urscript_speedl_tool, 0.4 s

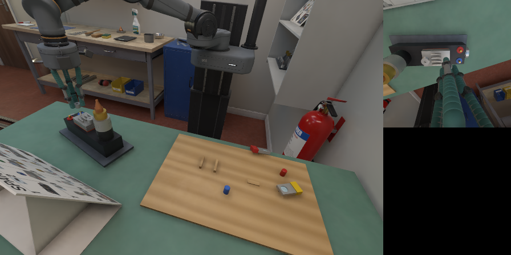R -395 353 582, 0 100 -1, -99 -1 -13, 22. Base. Camera 507, 5 60 80, 100 -8 0

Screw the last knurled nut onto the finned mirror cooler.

speedl(in_tool([-0.001, 0.000, 0.022, 0.00, 0.00, -0.01]), a=5)
rq_move(224)
set_base([0.000, 0.000, 0.000])
